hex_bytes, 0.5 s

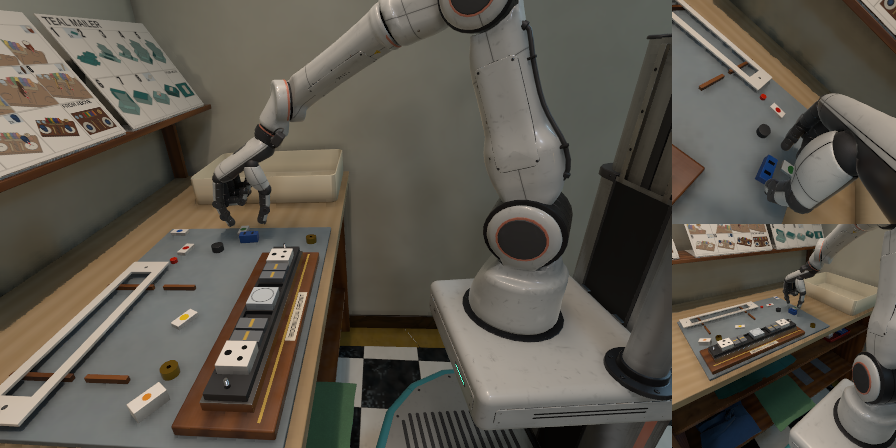R -240 356 774, 1 100 -1, -100 1 -2, 32, tips 21 30 176, 21 104 178, 9 62 105, -14 57 94, -31 56 85. Base. Camera 429, -3 45 89, 100 6 0

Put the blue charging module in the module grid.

808800874800800800C3B800800800800800800800800800800800800800800800800800800
